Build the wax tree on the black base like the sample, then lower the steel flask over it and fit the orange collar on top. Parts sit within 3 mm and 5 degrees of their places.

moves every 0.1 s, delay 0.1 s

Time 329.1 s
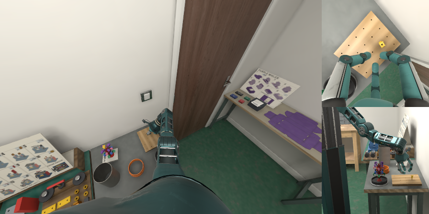C547 R484697367476595519577507564026t500479652i519511652m482510652e509625304 E520547

R497501507490535495500
R499501506490535495500
R500501506490535495500
R499502505490535496500
R498501507490535497500
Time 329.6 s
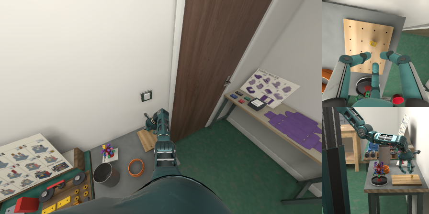C547 R484698370494599510600505506026t500479652i519511652m482510652e506629300 E520547

R498501507491535498500
R497501509492534499500
R496501509493531500500
R495500509495527501500
R494500508497523501500
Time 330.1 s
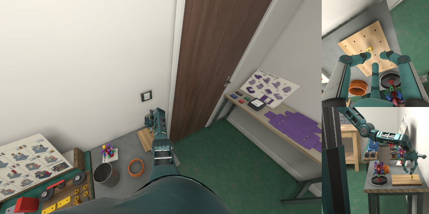C547 R482698374498600496586500449026t500479652i519511652m482510652e503627302 E520547

R494501507499518501500
R495502506499514501500
R498506503499508501500
R499508501
R500507499
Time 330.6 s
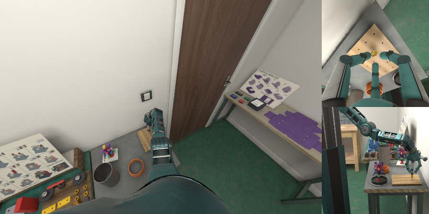C547 R480700377495600494571499429026t500479652i519511652m482510652e501626304 E520547

hold
hold
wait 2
R499505500
R499509500500499500500
R498513500
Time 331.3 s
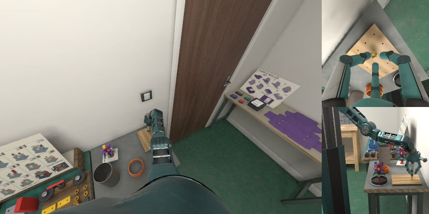C547 R480701377495600495571500429026t500479652i519511652m482510652e501625304 E520547

R499513500500499500500
R499512499
R500508499
R500504499
hold
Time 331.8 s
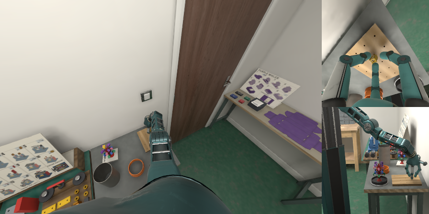C547 R479707376495600494572499430026t500479652i519511652m482510652e500620308 E520547

hold
Rt500504500m503499500
hold
Rt500504500
Rt500503500m503498500
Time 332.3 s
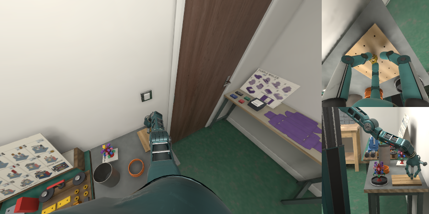C547 R479708376495600494572499430022t500483652i519511652m484509652e500620308 E520547

hold
hold
Rm503498500
Rt500502500m504498499
hold
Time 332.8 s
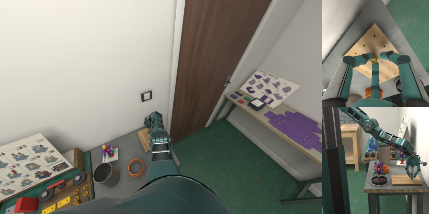C547 R479708376495600494572499430020t500483653i519511652m485508653e500620308 E520547

Rt500503499m504498498
hold
Rt500503497m503499498
hold
R500501500501500500500
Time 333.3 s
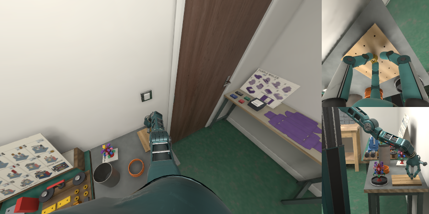C547 R479708376495600494572499430019t500484652i519511652m486508653e500620308 E520547

R500500499502500500500
R500500499502500500500
R500499499502500500500
R500499499502500500500
R500500499502500500500
